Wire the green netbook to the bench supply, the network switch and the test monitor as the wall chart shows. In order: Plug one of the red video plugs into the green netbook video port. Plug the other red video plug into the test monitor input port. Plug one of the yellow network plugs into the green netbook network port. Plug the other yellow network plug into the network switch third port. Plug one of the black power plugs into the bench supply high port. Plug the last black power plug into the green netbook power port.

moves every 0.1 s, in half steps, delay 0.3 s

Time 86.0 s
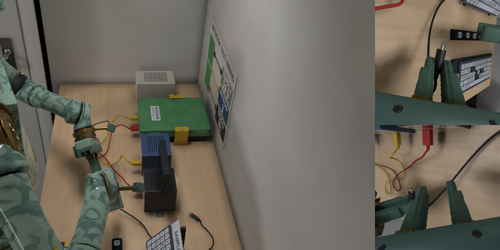C540 R469736452506579561538555425025e459682347 L453742468538568438489436424011e371710541

R524496480477472485500
R524496482477472485500
R524498482475474485500
R526498481475474485500
R526496481477474485500
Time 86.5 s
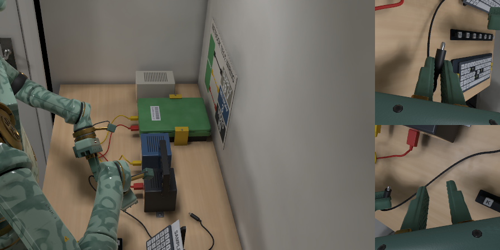C540 R475735447505589544563532429025e465679351 L453742468538568438489436424011e371710541

R528496483479472486500
R534500485483470487500
R544504492488468492500
R555508497491466495500
R562512501494464498500
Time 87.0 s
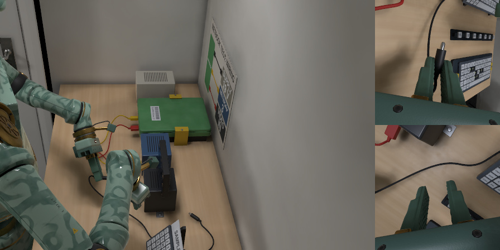C540 R483734442509596526583507444025e470678356 L453742468538568438489436424011e371710541

R566516502496462501500
R573518506496462501500
R582520513496462499500
R588524519494464498500
R591530524492466498500
